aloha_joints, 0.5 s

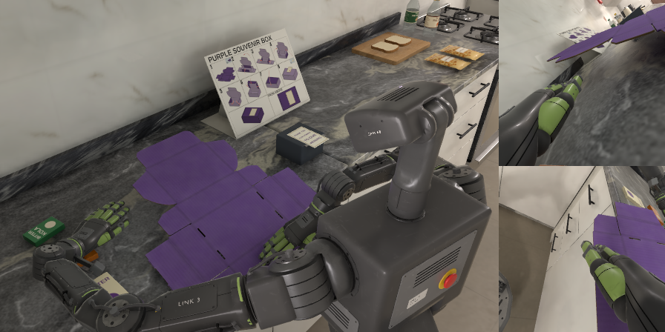R joints 65 37 -83 133 62 -61 13, 282 4 873, -1 0 -100, 14 99 0, 30, tips 55 104 74, 27 144 97, 4 153 102, -17 145 97, -39 120 88. L joints 56 58 -54 51 142 -64 -87, 581 397 899, 32 -42 -85, -51 68 -52, 28, tips 56 -104 74, 26 -141 101, 4 -153 102, -18 -145 97, -39 -121 88. Torso joints 388. Base. Camera -354 589 1759, 68 -46 -57, -55 -83 0
[0.970, 1.012, -0.946, 0.888, 2.485, -1.119, -1.527, 0.29, 0.056, -0.104, 0.074, 0.026, -0.141, 0.101, 0.004, -0.153, 0.102, -0.018, -0.145, 0.097, -0.039, -0.121, 0.088, 1.141, 0.648, -1.447, 2.328, 1.090, -1.066, 0.231, 0.31, 0.055, 0.104, 0.074, 0.027, 0.144, 0.097, 0.004, 0.153, 0.102, -0.017, 0.145, 0.097, -0.039, 0.120, 0.088, 0.388, 0.000, 0.000, 0.000]

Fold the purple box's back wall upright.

[1.007, 0.912, -0.980, 0.981, 2.365, -1.021, -1.420, 0.29, 0.056, -0.104, 0.074, 0.027, -0.143, 0.097, 0.004, -0.153, 0.103, -0.017, -0.145, 0.097, -0.040, -0.123, 0.085, 1.143, 0.645, -1.448, 2.326, 1.093, -1.070, 0.232, 0.30, 0.055, 0.104, 0.074, 0.027, 0.143, 0.097, 0.004, 0.153, 0.103, -0.018, 0.143, 0.099, -0.040, 0.122, 0.086, 0.388, 0.000, 0.000, 0.000]
